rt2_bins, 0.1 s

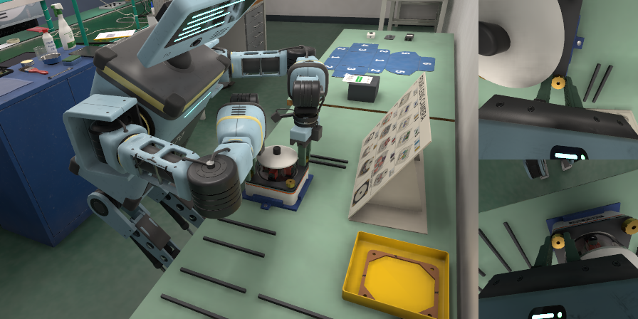R 342 -55 79, -1 0 -100, 8 100 0, 22. L 476 58 79, 0 0 -100, 16 99 0, 24. Base. Camera 668 -869 700, -33 77 -55, 93 35 -7

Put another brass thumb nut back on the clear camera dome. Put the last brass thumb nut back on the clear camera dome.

0 128 128 128 128 128 83 255 128 128 129 128 128 83 255 128 128 128
